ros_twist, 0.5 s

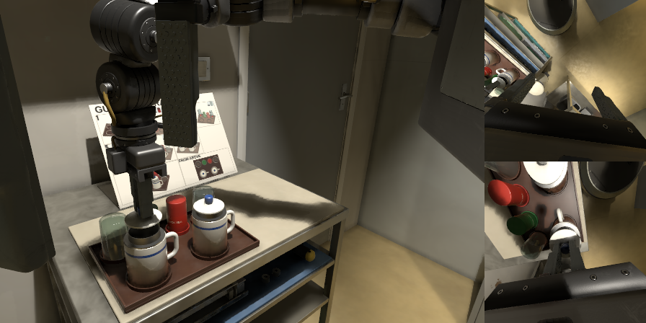R 564 -65 167, 0 0 -100, -80 59 0, 17. L 372 240 389, 0 0 -100, 0 100 0, 110. Base. Camera 286 361 442, 22 -91 -36, -97 -24 2

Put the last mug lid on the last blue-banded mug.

right_twist: {linear: {x: 0.003, y: 0.001, z: -0.030}, angular: {x: 0.00, y: 0.00, z: 0.00}}
right_gripper: {position: 0.000}
left_twist: {linear: {x: 0.000, y: 0.000, z: 0.000}, angular: {x: 0.00, y: 0.00, z: 0.00}}
left_gripper: {position: 0.110}
cmd_vel: {linear: {x: 0.000, y: 0.000}, angular: {z: 0.000}}
